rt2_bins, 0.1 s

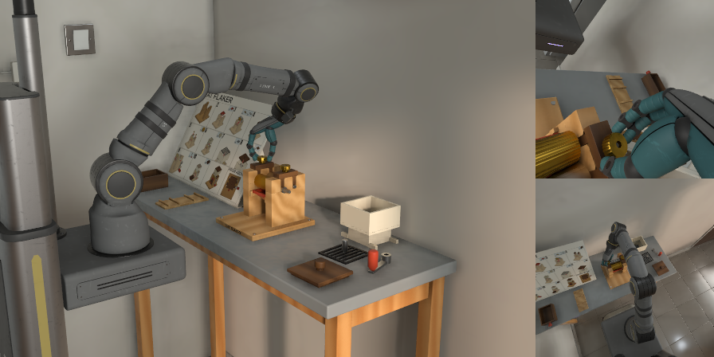R 472 28 164, 0 1 -100, -52 85 0, 24, tips 13 21 104, 20 57 105, 6 57 105. Base. Camera -492 -1412 610, 54 79 -28, 83 -56 -1

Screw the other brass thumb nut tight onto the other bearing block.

0 128 128 128 128 128 128 205 128 129 128 128 130 128 128 126 128 128 128 128
